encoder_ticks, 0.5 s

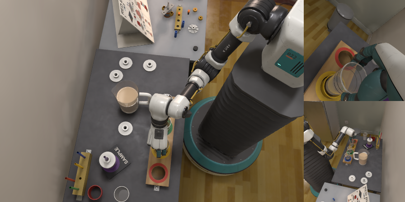R joints 11 11 111 29 -88 -23, 466 -223 141, -2 1 -100, 85 53 -1, 53, tips 15 13 124, 24 81 125, 6 80 125, -10 42 59, -22 41 54. Torso joints 444. Base. Camera 682 -113 1275, -29 -21 -93, -59 80 0
2169,2177,3306,2382,1049,1784,53,15,13,124,24,81,125,6,80,125,-10,42,59,-22,41,54,444,0,0,2048

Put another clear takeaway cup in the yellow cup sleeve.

2145,2165,3252,2372,1117,1746,37,15,18,124,24,79,125,6,78,125,-10,42,60,-21,41,54,444,0,0,2048
